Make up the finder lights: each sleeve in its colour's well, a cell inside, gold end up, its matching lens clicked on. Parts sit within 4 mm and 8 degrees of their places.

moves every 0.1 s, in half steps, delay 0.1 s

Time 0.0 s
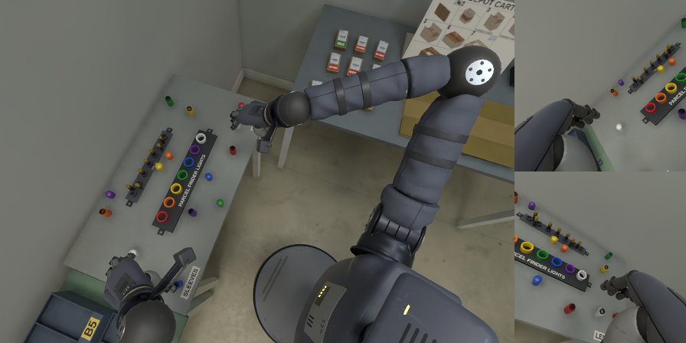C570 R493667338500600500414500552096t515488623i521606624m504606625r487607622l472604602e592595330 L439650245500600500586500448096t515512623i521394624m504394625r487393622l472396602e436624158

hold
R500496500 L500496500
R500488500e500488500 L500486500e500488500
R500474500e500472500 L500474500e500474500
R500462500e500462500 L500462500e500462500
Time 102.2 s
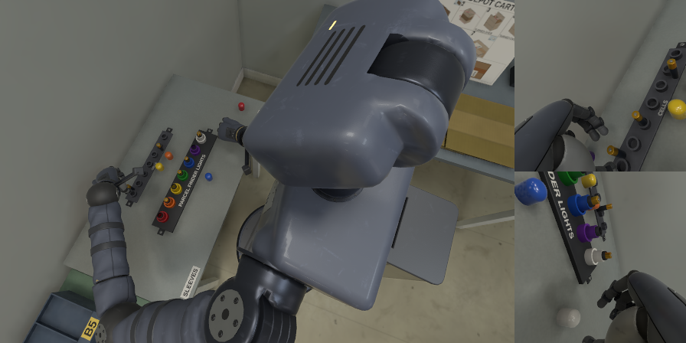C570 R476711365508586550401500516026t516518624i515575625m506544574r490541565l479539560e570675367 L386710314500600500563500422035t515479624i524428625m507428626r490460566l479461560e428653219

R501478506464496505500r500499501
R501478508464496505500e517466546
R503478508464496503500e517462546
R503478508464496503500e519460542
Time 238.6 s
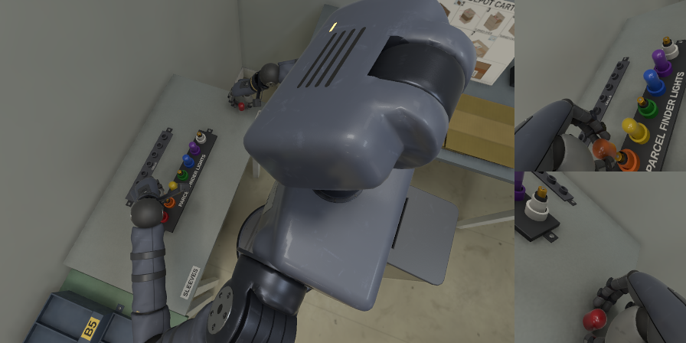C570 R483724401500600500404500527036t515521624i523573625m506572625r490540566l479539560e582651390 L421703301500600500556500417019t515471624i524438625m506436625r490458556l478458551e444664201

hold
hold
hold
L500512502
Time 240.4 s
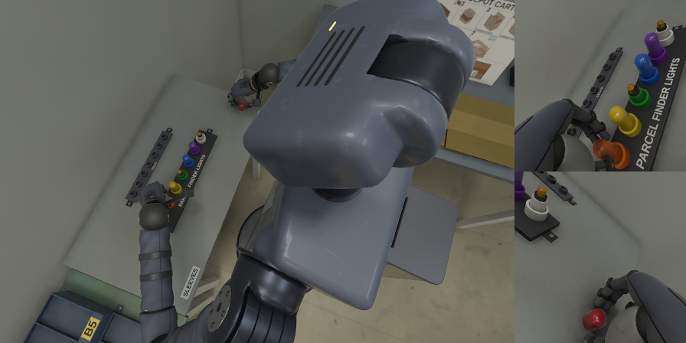C570 R483724401500600500404500527036t515521624i523573625m506572625r490540566l479539560e582651389 L421712301500600500556500417022t515473624i524437626m506436625r490458555l478458551e447666201

Lt500503500i500496500m500496500
Lt500507500i500491500m500492500r500500502l500501501
Lt500505500r500499505l501502505
Lr500501505l500501504
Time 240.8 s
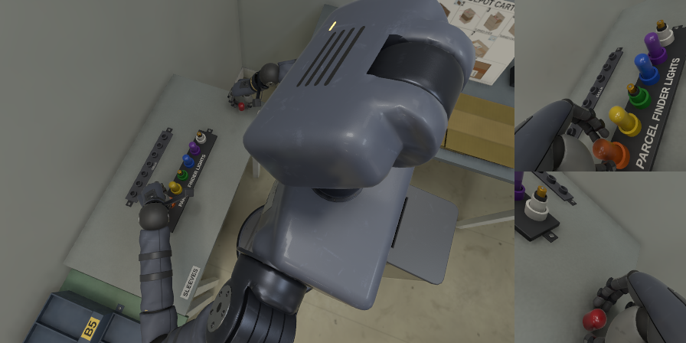C570 R483724401500600500404500527036t515521624i523573625m506572625r490540566l479539560e582651389 L421712301500600500556500417035t515479624i524429625m506428625r490459558l478459552e447666201

Ll501502504
Lr500501505l500501504
Ll501501504
Lr500499503l500500502
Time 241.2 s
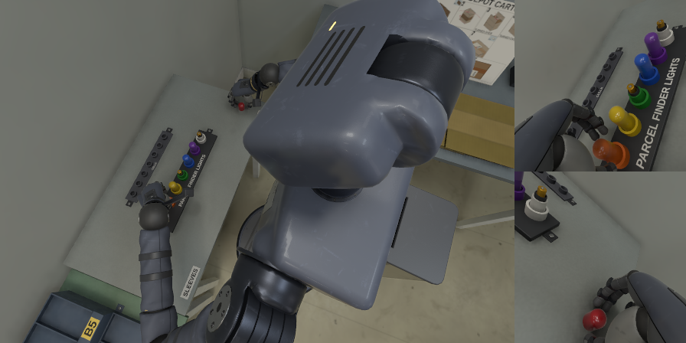C570 R483724401500600500404500527036t515521624i523573625m506572625r490540566l479539560e582651389 L421712301500600500556500417037t515479624i524427625m506427625r490460564l478461558e447666201

Lr500500502l501500501
Ll500500501
L500496500
L500490500
L500482500
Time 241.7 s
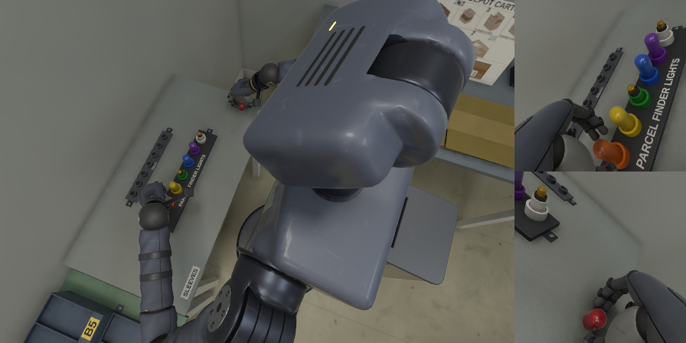C570 R483724401500600500404500527036t515521624i523573625m506572625r490540566l479539560e582651389 L421711301500600500556500417037t515479624i524427625m506427625r490460566l478461560e446666201

L500474498e488488498
L500474498
L500480500
L500488500
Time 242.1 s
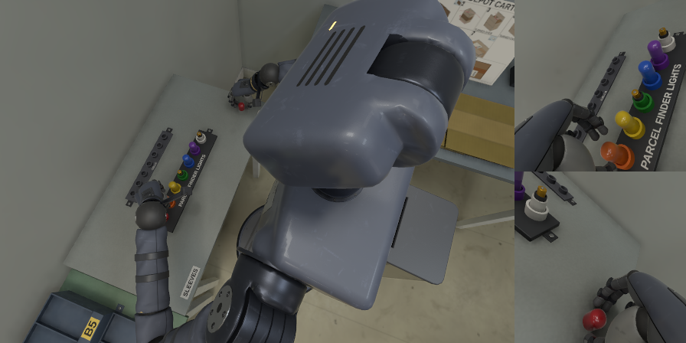C570 R483724401500600500404500527036t515521624i523573625m506572625r490540566l479539560e582651389 L421707301500600500556500417037t515479624i524427625m506427625r490460566l478461560e444664201

L500492500
hold
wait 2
Lt500492500i500509500m500509500
Lt500488500i500512500m500512500
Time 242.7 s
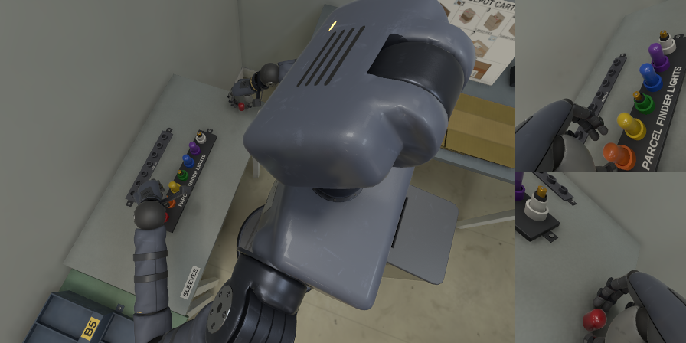C570 R483724401500600500404500527036t515521624i523573625m506572625r490540566l479539560e582651389 L421705301500600500556500417037t515479624i524428625m506427625r490460566l478461560e444664201

Lt500488500i500513500m500513500
Lt500491500i500506500m500506500
Lt500497500i500504500m500505500
Lt500501500m500501500
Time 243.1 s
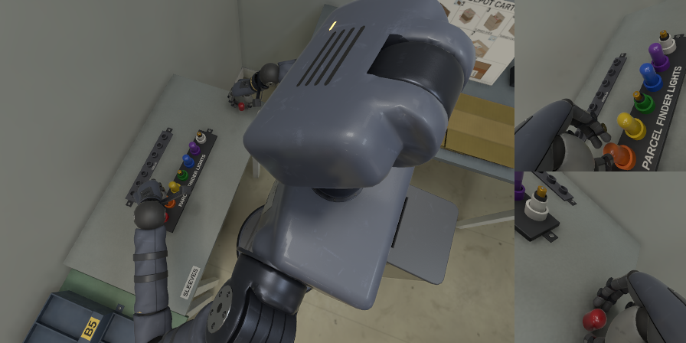C570 R483724401500600500404500527036t515521624i523573625m506572625r490540566l479539560e582651389 L421706301500600500556500417010t515466624i524441626m506440626r490460566l478461560e444664201

Lt501494498i499505498m500505498r500500499l501500499
Lt500498500i500501500m500501500r500499500l501500500
Lt501494499i499503499m500503499r500500499l500500499
Lt501490497i499505499m500505498r500500497l500500498
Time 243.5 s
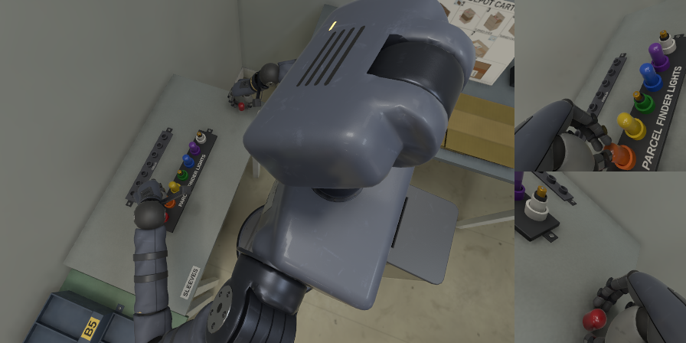C570 R483724401500600500404500527036t515521624i523573625m506572625r490540566l479539560e582651389 L421706301500600500556500417003t515462624i524444625m506444625r490460566l479461559e444664201

Lt500501500i500499500m500499500r500500501l500500501
hold
Lt499506502r500500502
hold
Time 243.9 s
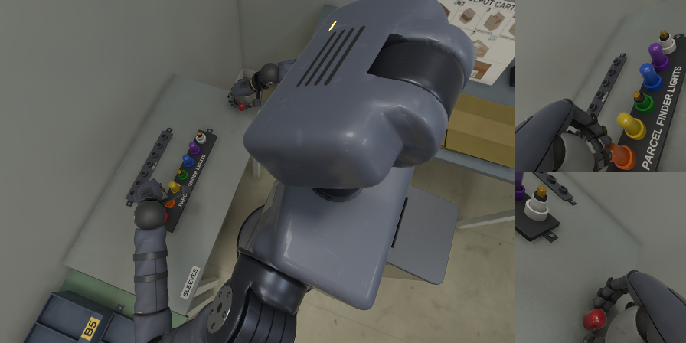C570 R483724401500600500404500527036t515521624i523573625m506572625r490540566l479539560e582651389 L421706301500600500556500417005t515463624i524443625m506443625r490460566l479461560e444664201

L500502500
hold
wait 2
L500504500
L500508500
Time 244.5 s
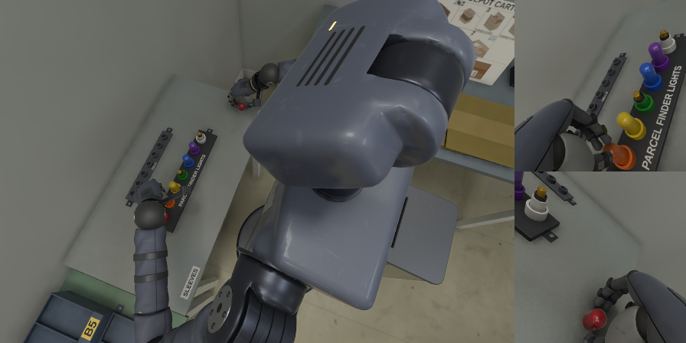C570 R483724401500600500404500527036t515521624i523573625m506572625r490540566l479539560e582651389 L421706301500600500556500417006t515464624i524443625m506443625r490460566l479461560e444664201

L500514500
L500520498
L502526498m500498502
L501532496
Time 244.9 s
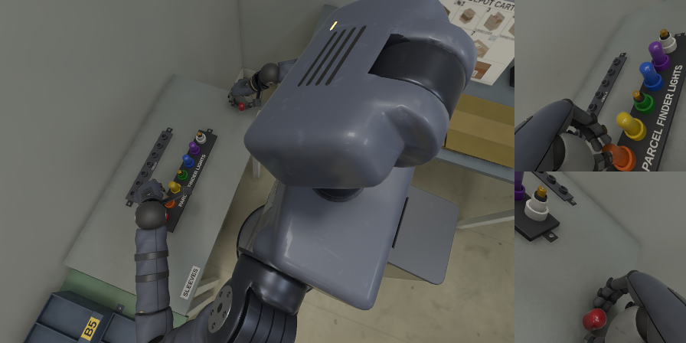C570 R483724401500600500404500527036t515521624i523573625m506572625r490540566l479539560e582650389 L421707302499600501556501417005t515465625i524443625m506445623r490460566l479461560e445665201

L503536495t500499500m500496503
L503536493m501495504
L501538494t501497500m501494505
Lm501494505
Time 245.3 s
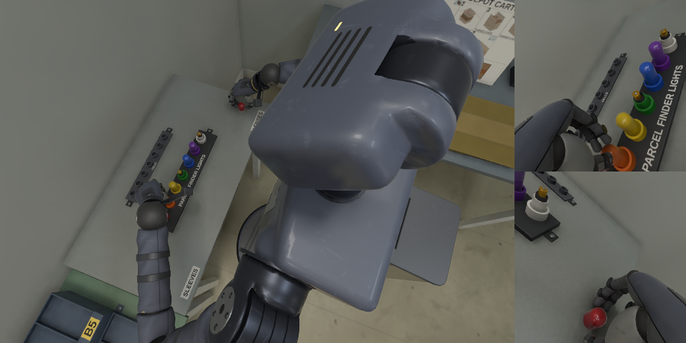C570 R483724401500600500404500527036t515521624i523573625m506572625r490540566l479539560e582651389 L421707302498600501555502417006t515465625i524443625m506446623r490460566l479461560e445665201

Lm501493505
Lm501492506
L503536495t501501499i500495500m501487506
L503522495t501509499i500489500m500477505
L503510495t501511499m500475505
L501504496t500512500m500474506
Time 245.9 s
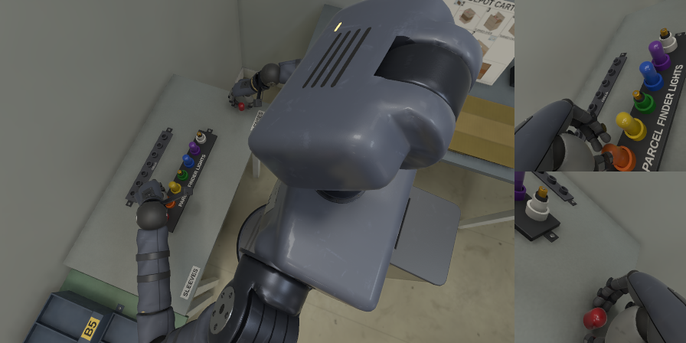C570 R483724401500600500404500527036t515521624i523573625m506572625r490540566l479539560e582651389 L421707302499600501556501417016t516469624i524436625m506440623r490460566l479461560e445665201

Lt499504500m500491501
Lm500507498
L502502500m500511497
L500508500t500499500
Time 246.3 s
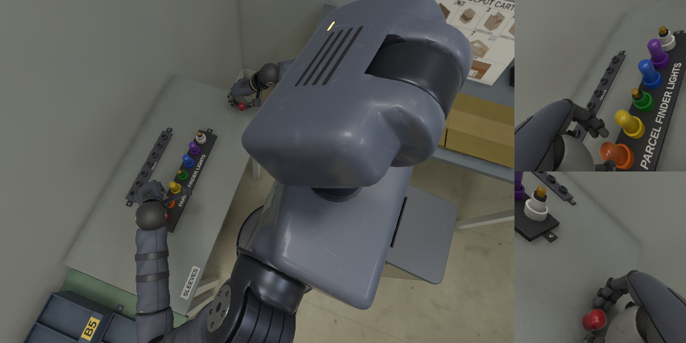C570 R483724401500600500404500527036t515521624i523573625m506572625r490540566l479539560e582650390 L421708301500600500556500417032t515476624i524432625m506426626r490460566l479461560e445665201

L500514500
L500516500
L502516500m500501500
L502510498
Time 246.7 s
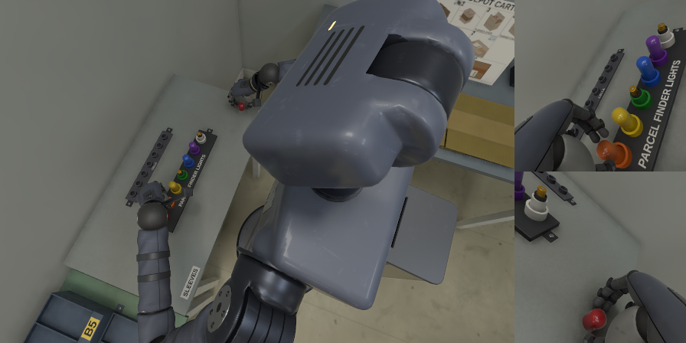C570 R483724401500600500404500527036t515521624i523573625m506572625r490540566l479539560e582650389 L421711301500600500556500417029t515475624i524432625m506431625r490460566l479461560e446666201

L500506498
hold
hold
hold
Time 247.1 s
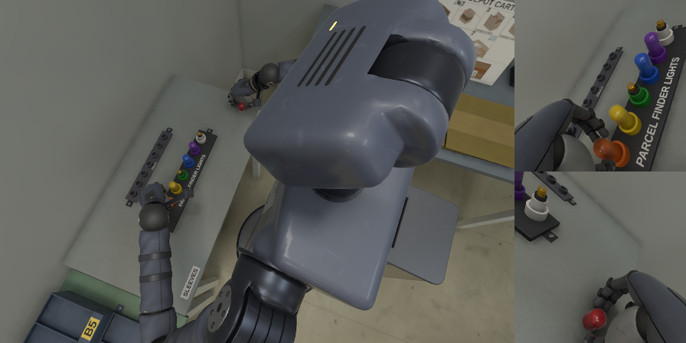C570 R483724401500600500404500527036t515521624i523573625m506572625r490540566l479539560e582650389 L421712301500600500556500417028t515475624i524432625m506432625r490460566l479461560e446666201

Lt500497500i500504500m500505500
hold
Lt500497500i500504500m500505500
Lt500497500i500503500m500499500
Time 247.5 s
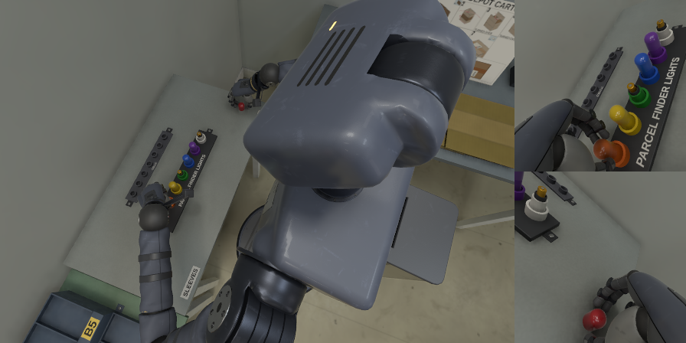C570 R483724401500600500404500527036t515521624i523573625m506572625r490540566l479539560e582651389 L421712301500600500556500417022t515473624i524436625m506436625r490460566l479461560e446666201

Lt500498500i500501500m500501500l500500499
Lt500493498i500502499m500504498r500500497l500500498
Lt501492498i499504499m500506498l501500497
Lt501494498i499503499m500504498r500500497
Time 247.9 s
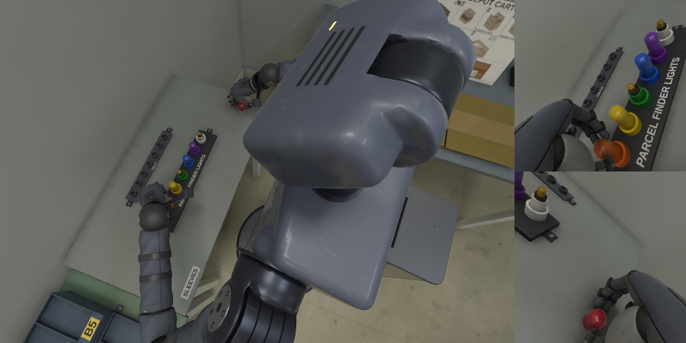C570 R483724401500600500404500527036t515521624i523573625m506572625r490540566l479539560e582651389 L421712301500600500556500417020t515471624i524437625m506436625r490460564l479461558e446666201

Lt501493498i499503499m500505498r500500497l501499497
Lr500500497
Lt500492499i500504499r500500497l500500498
Lr500500497l500500498
